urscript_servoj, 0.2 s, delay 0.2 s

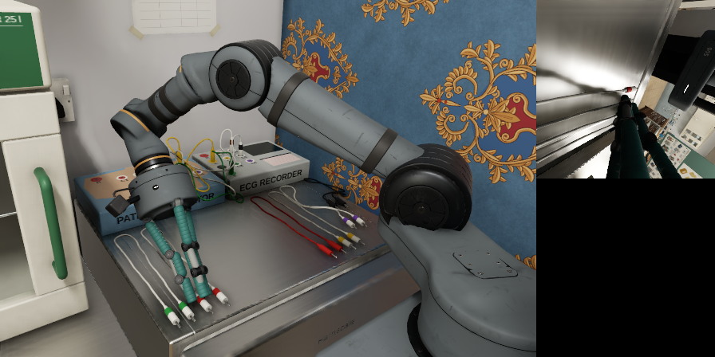R joints 27 -55 59 68 -19 115 14, 410 151 19, -70 0 -72, -36 -86 35, 13. Torso joints 697. Camera -55 392 451, 72 -56 -41, -60 -80 5
servoj([0.4680, -0.9576, 1.0312, 1.1828, -0.3286, 2.0029, 0.2510])
rq_move(229)
set_torso([0.697])

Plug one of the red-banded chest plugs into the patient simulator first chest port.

servoj([0.5063, -1.0091, 0.9017, 1.1973, -0.3497, 1.9485, 0.2933])
rq_move(255)
